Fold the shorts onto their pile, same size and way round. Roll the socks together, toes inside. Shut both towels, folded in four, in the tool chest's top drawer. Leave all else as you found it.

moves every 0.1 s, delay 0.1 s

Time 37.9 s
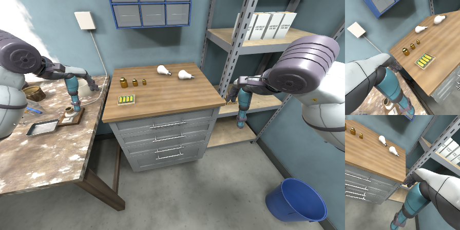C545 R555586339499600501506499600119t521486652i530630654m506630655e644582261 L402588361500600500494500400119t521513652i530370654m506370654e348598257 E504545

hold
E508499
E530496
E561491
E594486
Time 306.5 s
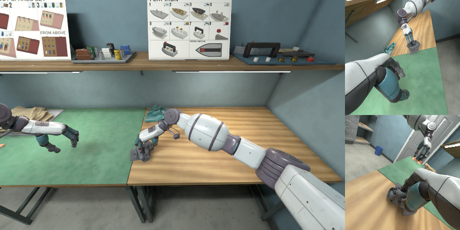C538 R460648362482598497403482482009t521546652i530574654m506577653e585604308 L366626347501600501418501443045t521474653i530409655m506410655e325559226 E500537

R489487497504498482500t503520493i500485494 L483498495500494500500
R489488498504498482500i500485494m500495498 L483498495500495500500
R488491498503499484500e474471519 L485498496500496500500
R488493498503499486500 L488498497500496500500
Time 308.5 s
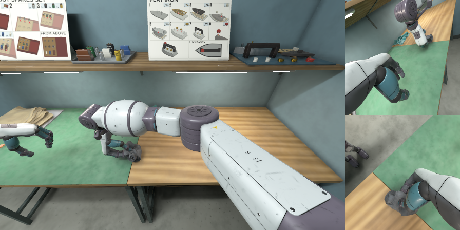C538 R435645357575564517438577486007t520546652i530571654m506574653e514572322 L343623342501600502436502424045t521474653i530409655m506410655e323539215 E500537

R501499501
hold
hold
hold
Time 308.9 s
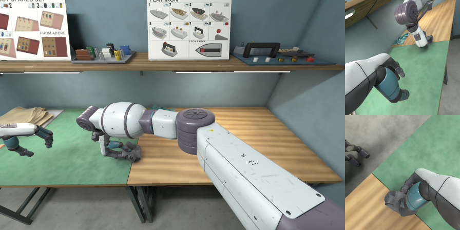C538 R435646356576563517438578486007t520546652i530571654m506574653e513573321 L343623342501600502436502424045t521474653i530409655m506410655e323539215 E500537

R499500500 L499501500
R499500500 L499501500
hold
hold
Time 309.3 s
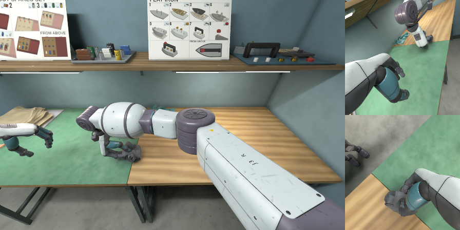C538 R434646356576563517438578486007t520546652i530571654m506574653e513573321 L343623342501600502436502424045t521474653i530409655m506410655e323539215 E500537

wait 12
R498502500
R497504500t503521493
Rt503513495i499492496m500498499
Rt502499499i500502499m500504500
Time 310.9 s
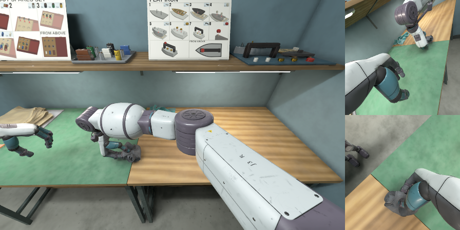C538 R434647356576563517438578486007t520546652i530571654m506574653e512573321 L343623342501600502436502424045t521474653i530409655m506410655e323539215 E500537

Rt501489500i500510500m500508501
Rt501488501i500510501m500508501
Rt500488501i500509501
Rt500494501i500504501m500502501
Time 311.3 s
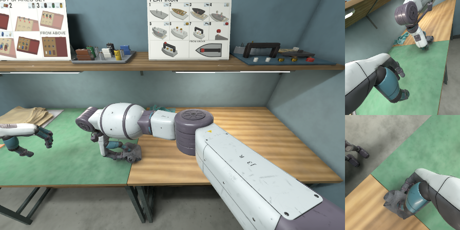C538 R434647356576563517438578486026t521536653i530581654m506582654e512574321 L343623342501600502436502424045t521474653i530409655m506410655e323539215 E500537

Rt500499500i500501500
Ri500499500m500499500
Rt500502500
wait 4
R499499499t500498500i500502500m500502500
R495499499
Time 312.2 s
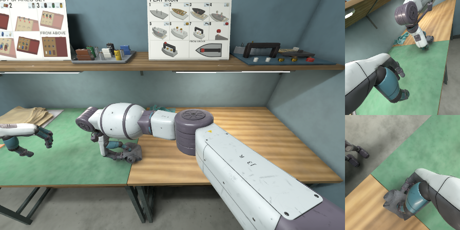C538 R434647356576563517438578486029t521533653i530583655m506582654e512574321 L343623342501600502436502424045t521474653i530409655m506410655e323539215 E500537

R491499498
R489499497500500501500
R488498497t500499500i500501500m500502500
R489496497499500503500t500498500i500502500
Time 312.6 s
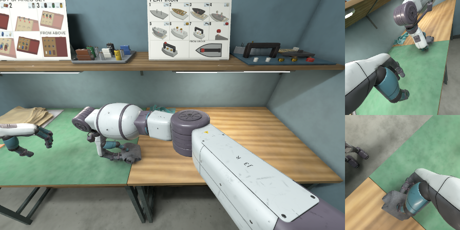C538 R430646355575564517438577486032t521532653i530584655m506584654e509574320 L343623342501600502436502424045t521474653i530409655m506410655e323539215 E500537

R489495497499500505500
R489495498499500506500
R489494498499500506500t500499500i500501500m500501500
R493489499498500509500t500495500i500504500m500505500
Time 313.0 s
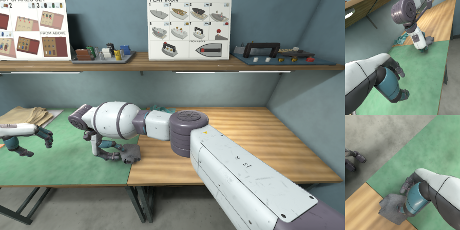C538 R424644354570569516432572485036t521530653i530586655m506586655e508574319 L343623342501600502436502424045t521474653i530409655m506410655e323539215 E500537

R497485499497501512500
R499482500497503513500e526498509
R499482500497503513500
R499482501497502513500
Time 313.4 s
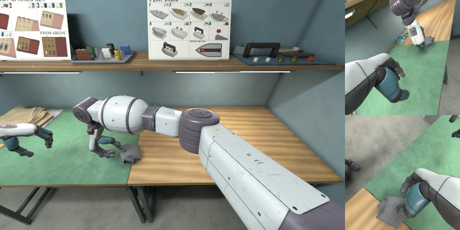C538 R422638353558581512421559484045t521526653i530590655m506591655e516573322 L343623342501600502436502424045t521474653i530409655m506410655e323539215 E500537

R500483501497503513500i500501500e527497507
R505483502498505513500t501496500i500505500m500504500e533488510
R511483503499508513500t501492500i500508500m500507500e540487510
R515484504499509513500m500507500e543496507
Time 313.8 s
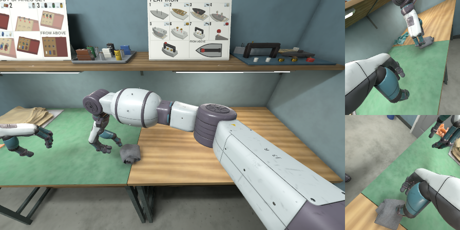C538 R423631354541591507410542488049t521524653i530593655m506593655e529571325 L343623342501600502436502424045t521474653i530409655m506410655e323539215 E500537

R516484504499509513500
R515484503499509513500
R514484503499508513500
R515485503499508513500
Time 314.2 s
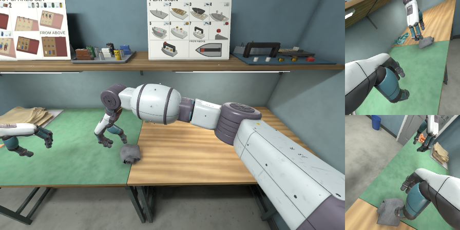C538 R428624355523597502403523500060t522518653i530598655m506598655e547571327 L343623341501600502436502424045t521474653i530409655m506410655e323539215 E500537

R514486504499508512500
R509491502499505508500
hold
hold
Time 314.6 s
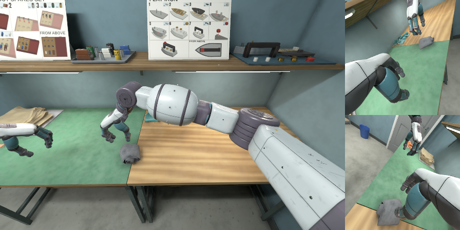C538 R432619356509600499401509509060t522518653i530598655m506598655e560576325 L343623342501600502436502424045t521474653i530409655m506410655e323539215 E500537

hold
hold
hold
R501500501
